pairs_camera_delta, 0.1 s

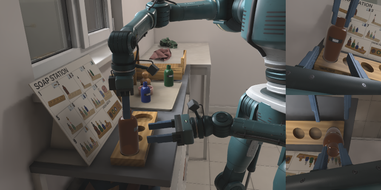R -48 52 773, 4 94 35, 7 34 -94, 27. L 27 115 788, -98 13 13, 7 -35 93, 70. Base. Camera 1315, -5 -94 -35

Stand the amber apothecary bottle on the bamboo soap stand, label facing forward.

R: position x=+2 y=+15 z=+6 rotation rx=+0.1 ry=-0.3 rz=-0.2 grip=-27 | L: position x=-27 y=+5 z=+5 rotation rx=+0.7 ry=+0.4 rz=+0.1
